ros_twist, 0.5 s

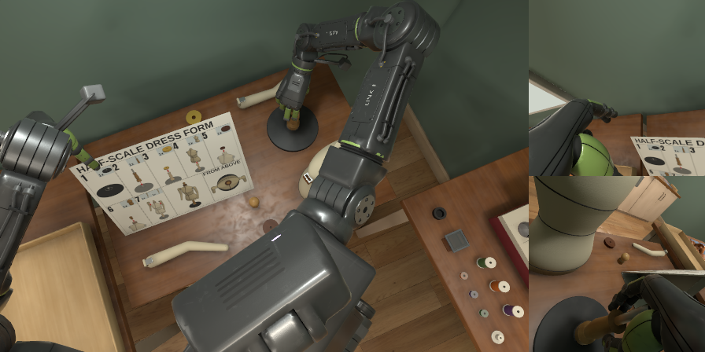R 289 -450 139, 1 0 -100, -24 97 -1, 30, tips 14 24 124, 24 69 126, 7 70 126, -10 40 66, -22 39 60. L 492 7 491, 0 0 -100, -100 0 0, 96, tips 15 12 123, 23 -106 124, 6 -106 125, -10 -40 66, -21 -39 59. Base. Camera 69 -40 1109, 17 -19 -97, -79 -61 -1

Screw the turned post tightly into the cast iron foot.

right_twist: {linear: {x: 0.002, y: 0.002, z: 0.000}, angular: {x: 0.01, y: 0.00, z: 1.89}}
right_gripper: {position: 0.005}
right_thumb: {thumb_x: 0.001, thumb_y: 0.013, thumb_z: 0.001}
right_index: {index_x: -0.001, index_y: -0.014, index_z: -0.001}
right_middle: {middle_x: 0.000, middle_y: -0.016, middle_z: 0.000}
right_ring: {ring_x: 0.000, ring_y: 0.000, ring_z: 0.000}
right_little: {little_x: 0.000, little_y: 0.000, little_z: 0.000}
left_twist: {linear: {x: 0.000, y: 0.001, z: 0.000}, angular: {x: 0.00, y: 0.00, z: 0.00}}
left_gripper: {position: 0.096}
left_thumb: {thumb_x: 0.000, thumb_y: 0.000, thumb_z: 0.000}
left_index: {index_x: 0.000, index_y: 0.000, index_z: 0.000}
left_middle: {middle_x: 0.000, middle_y: 0.000, middle_z: 0.000}
left_ring: {ring_x: 0.000, ring_y: 0.000, ring_z: 0.000}
left_little: {little_x: 0.000, little_y: 0.000, little_z: 0.000}
cmd_vel: {linear: {x: 0.000, y: 0.000}, angular: {z: 0.000}}
